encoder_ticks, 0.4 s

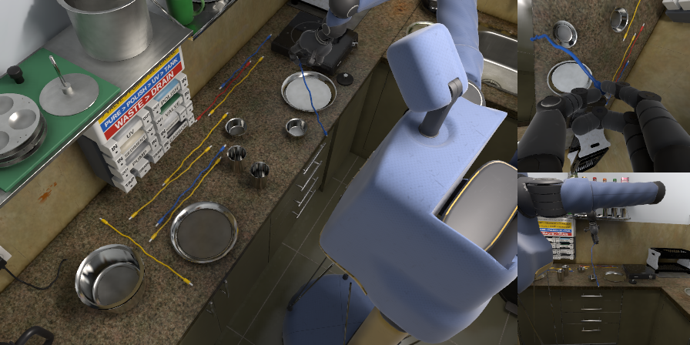R joints 112 62 -103 140 -85 -19 143, 640 -338 384, 50 -8 -86, 80 42 42, 0, tips 0 -16 171, 15 4 174, -15 -26 119. Torso joints 858. Base. Camera -76 688 1502, 37 -41 -83, -74 -67 0
3321,2752,877,3637,1086,1833,3673,0,0,-16,171,15,4,174,-15,-26,119,858,0,0,2048

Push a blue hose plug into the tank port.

3399,2662,842,3646,1111,1875,3715,0,0,-8,168,15,-6,169,-15,-26,119,859,0,0,2048
